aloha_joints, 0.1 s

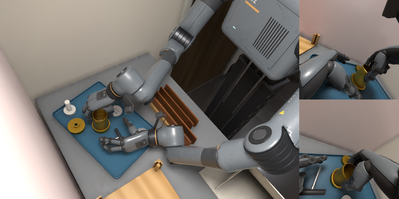R joints 21 7 -30 84 -14 -78 58, 612 -107 83, 0 0 -100, 93 -36 0, 48, tips 16 13 124, 26 78 125, 6 77 124, -13 42 57. L joints 67 30 -125 75 -44 -51 -129, 582 -37 66, 36 -86 -37, -92 -39 1, 96, tips 17 13 122, 29 -106 123, 6 -107 125, -13 -40 67. Torso joints 748. Base. Camera 723 312 832, -35 -45 -82, -87 47 12
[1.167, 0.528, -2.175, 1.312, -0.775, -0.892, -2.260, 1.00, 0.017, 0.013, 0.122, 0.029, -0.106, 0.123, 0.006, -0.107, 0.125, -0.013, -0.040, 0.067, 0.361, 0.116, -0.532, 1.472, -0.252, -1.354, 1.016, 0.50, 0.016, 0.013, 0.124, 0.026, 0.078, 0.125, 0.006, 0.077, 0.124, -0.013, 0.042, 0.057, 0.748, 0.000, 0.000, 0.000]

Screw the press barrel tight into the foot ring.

[1.166, 0.526, -2.175, 1.307, -0.776, -0.888, -2.257, 1.00, 0.017, 0.013, 0.122, 0.029, -0.106, 0.124, 0.006, -0.107, 0.125, -0.013, -0.040, 0.067, 0.361, 0.113, -0.533, 1.455, -0.262, -1.346, 1.034, 0.35, 0.019, 0.041, 0.118, 0.025, 0.064, 0.123, 0.006, 0.063, 0.121, -0.013, 0.041, 0.057, 0.747, 0.000, 0.000, 0.000]
